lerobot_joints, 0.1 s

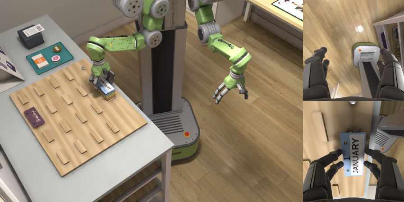R joints 68 -63 63 112 123 144 -62, 150 -366 78, 0 0 -100, -45 89 0, 54, tips 18 -35 147, 18 35 147, -18 35 147, -18 -35 146. L joints 7 -44 84 72 59 -146 142, 394 235 98, 0 0 -100, 0 -100 0, 126, tips 18 74 147, 18 -74 147, -18 -74 147, -18 74 147. Torso joints 711. Base. Camera 1338 -324 1285, -64 11 -76, 20 98 -2
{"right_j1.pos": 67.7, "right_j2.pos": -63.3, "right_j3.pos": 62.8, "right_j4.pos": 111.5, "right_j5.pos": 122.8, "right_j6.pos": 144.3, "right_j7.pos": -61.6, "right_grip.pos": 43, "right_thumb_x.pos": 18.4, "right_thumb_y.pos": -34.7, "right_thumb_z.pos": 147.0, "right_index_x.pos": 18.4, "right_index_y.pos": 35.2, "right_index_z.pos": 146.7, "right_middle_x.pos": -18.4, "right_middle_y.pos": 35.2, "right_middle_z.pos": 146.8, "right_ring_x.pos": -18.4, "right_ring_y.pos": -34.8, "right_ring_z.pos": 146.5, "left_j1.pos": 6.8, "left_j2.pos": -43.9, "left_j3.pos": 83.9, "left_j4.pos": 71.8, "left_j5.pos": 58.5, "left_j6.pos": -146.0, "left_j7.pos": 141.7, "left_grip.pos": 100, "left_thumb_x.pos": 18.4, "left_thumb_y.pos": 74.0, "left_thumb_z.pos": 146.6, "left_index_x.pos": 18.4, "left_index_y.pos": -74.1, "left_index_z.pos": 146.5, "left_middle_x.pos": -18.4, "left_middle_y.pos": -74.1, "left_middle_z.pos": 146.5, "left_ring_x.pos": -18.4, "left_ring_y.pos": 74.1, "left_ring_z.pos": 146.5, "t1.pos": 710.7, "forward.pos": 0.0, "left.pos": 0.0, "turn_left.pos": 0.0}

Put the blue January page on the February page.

{"right_j1.pos": 67.5, "right_j2.pos": -62.2, "right_j3.pos": 61.0, "right_j4.pos": 111.8, "right_j5.pos": 123.8, "right_j6.pos": 143.0, "right_j7.pos": -60.4, "right_grip.pos": 31, "right_thumb_x.pos": 18.4, "right_thumb_y.pos": -33.3, "right_thumb_z.pos": 146.8, "right_index_x.pos": 18.4, "right_index_y.pos": 32.2, "right_index_z.pos": 146.5, "right_middle_x.pos": -18.4, "right_middle_y.pos": 32.1, "right_middle_z.pos": 146.5, "right_ring_x.pos": -18.4, "right_ring_y.pos": -31.7, "right_ring_z.pos": 146.7, "left_j1.pos": 6.8, "left_j2.pos": -43.9, "left_j3.pos": 83.9, "left_j4.pos": 71.8, "left_j5.pos": 58.5, "left_j6.pos": -146.0, "left_j7.pos": 141.7, "left_grip.pos": 100, "left_thumb_x.pos": 18.4, "left_thumb_y.pos": 74.0, "left_thumb_z.pos": 146.6, "left_index_x.pos": 18.4, "left_index_y.pos": -74.1, "left_index_z.pos": 146.5, "left_middle_x.pos": -18.4, "left_middle_y.pos": -74.1, "left_middle_z.pos": 146.5, "left_ring_x.pos": -18.4, "left_ring_y.pos": 74.1, "left_ring_z.pos": 146.5, "t1.pos": 710.7, "forward.pos": 0.1, "left.pos": 0.1, "turn_left.pos": 0.0}
